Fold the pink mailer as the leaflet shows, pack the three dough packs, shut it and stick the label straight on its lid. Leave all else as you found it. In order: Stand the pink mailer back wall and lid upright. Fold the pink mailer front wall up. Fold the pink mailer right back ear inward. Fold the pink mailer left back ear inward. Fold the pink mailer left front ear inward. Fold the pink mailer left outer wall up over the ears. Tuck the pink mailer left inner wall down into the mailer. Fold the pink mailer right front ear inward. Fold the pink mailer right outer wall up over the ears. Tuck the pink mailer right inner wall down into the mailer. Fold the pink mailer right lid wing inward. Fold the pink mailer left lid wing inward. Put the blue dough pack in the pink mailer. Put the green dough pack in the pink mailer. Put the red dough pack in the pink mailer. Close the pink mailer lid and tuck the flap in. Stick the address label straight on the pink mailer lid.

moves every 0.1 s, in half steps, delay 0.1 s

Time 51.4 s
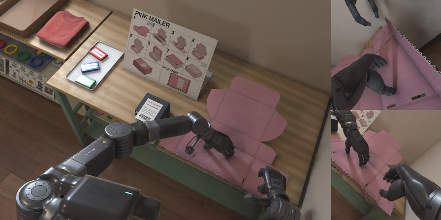C558 R592770341497597524525478594031t515524624i521570626m504570625r487571622l472572609e552764248 L557792381509598516410502544083t515502624i521405626m504404625r488403622l473403606e464723360

R562514531481526507500
R563524569483522509500
R563530591485518511500
R563532595485518509500
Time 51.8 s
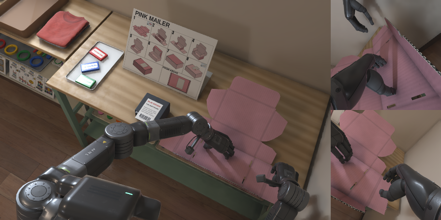C558 R605774349493599511543493590031t515524624i521570626m504570625r487571622l472572609e559760260 L557792381509598516410501544083t515502624i521405625m504404625r488403622l473403606e463723360

R561532593485518509500
R559532591487516509500
R548540580489512507500
R535552569494510504500 Li503509501
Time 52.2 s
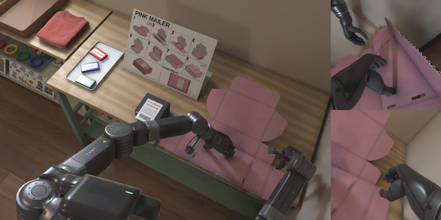C558 R618781367486599502554506584031t515524624i521570626m504570625r487571622l472572609e566747281 L557792381509598516410501544083t515502624i521405625m504404625r488403622l473403606e463723360

R508552555496506502500 Lt505489502
R475532542
R452508523502496498500
R455488491504490500500 Lt504489501
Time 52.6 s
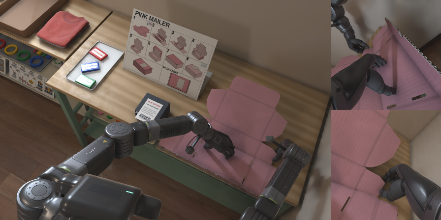C558 R617789377484599500556509582031t515524624i521570626m504570625r487571622l472572609e568735293 L557792381509598516410501544083t515503625i521405625m504404625r488403622l473403606e464723360

R468474466504484502500
R475468456506480502500 Li502508502
R477472462506474502500
R478480474508468501500i500498499
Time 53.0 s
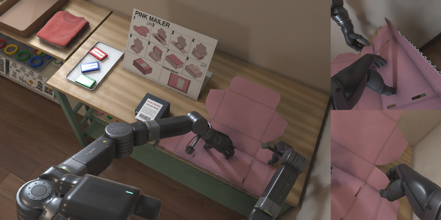C558 R610784371484599501546506588032t515524624i521571626m504570625r487571622l472572609e565744286 L557792381509598516410501544083t515502625i521405626m504404625r488403622l473403606e464723360

R481486487508466501500
R481488491508464501500i501498499
R480488495512466501500 Lt504490501i502508501
R476492502520472499500
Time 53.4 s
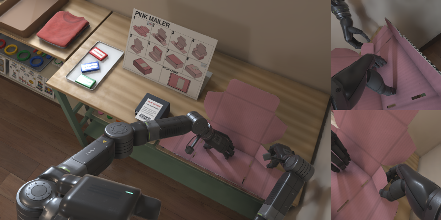C558 R606781367483599503523501597031t515524624i521570625m504570625r487571622l472572609e566747281 L557792381509598516410501544083t515502625i521405626m504404625r488403622l473403606e463723360

R473496508528476500500 Lt504491501
R473498510530478502500i500500501
R475500512530480500500
R475504518532484498500 Lt504491501i502507500
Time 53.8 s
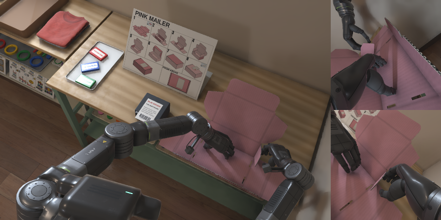C558 R601779369481596519507482598031t515524624i521569625m504570625r487571622l472572609e564750277 L557792381509598516410501544083t515502624i521405626m504404625r488403622l473403606e463723360

R476510522532486496500
R478514524535490495500e481518489
R478516526533494494500i500501500e483518485
R476520528532502498500i500502500e481518483
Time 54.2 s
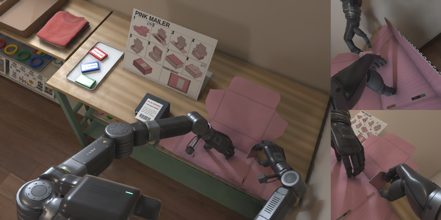C558 R597781374482590540497459591030t515524624i521568626m504570625r487571622l472572609e560754275 L557792381509598516410501544083t515502624i521405625m504404625r488403622l473403606e464723360

R480506521526506500500e483516483
R488472503514504501500 Li503507502
R495438492i501502500
R497428488
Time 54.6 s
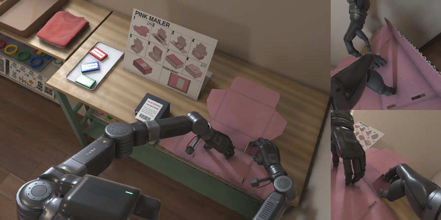C558 R593778377483583553499446584031t515524624i521570625m504570625r487571622l472572609e557757272 L557792381509598516410501544083t515502624i521404625m504404625r488403622l473403606e464723360

R499440490
R500468494
Ri499499500
Lt504492501
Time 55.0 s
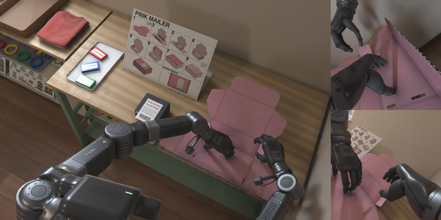C558 R593769375483583553499446584032t515524624i522571625m504570625r487571622l472572609e559757269 L557792381509598516410501544083t515502624i521404625m504404625r488403622l473403606e464723360

hold
hold
hold
R502500504494490494500t500494500i500506500m500506500r500506500l501506500 Li503506501
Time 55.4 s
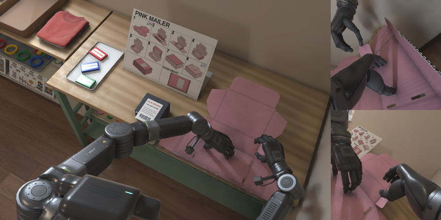C558 R593769375483583553499446584031t515524624i521570625m504570625r487571622l472572609e559757269 L557792381509598516410501544083t515502624i521404625m504404625r488403622l473403606e463723360

R503498508489478487500t500489500i500511500m500511500r500511500l501512500
R505494508487472483500t500484500i500515500m500515500r500513500l500516500
R506496506485472483500t500483500i500517500m500517500r500515500l500515499
R506496506485472483500t500482500i500517500m500517500r500517500l500513497
